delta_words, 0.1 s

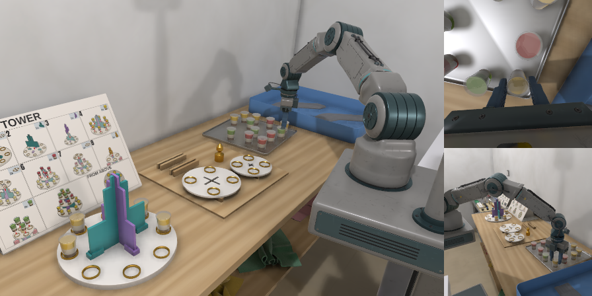R 300 584 1514, 1 100 1, 23 -1 97, 38. Camera 630, 3 43 90, 100 -6 0

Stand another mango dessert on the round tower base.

R left 1 up 16 near 1 tipaway 0 close 5
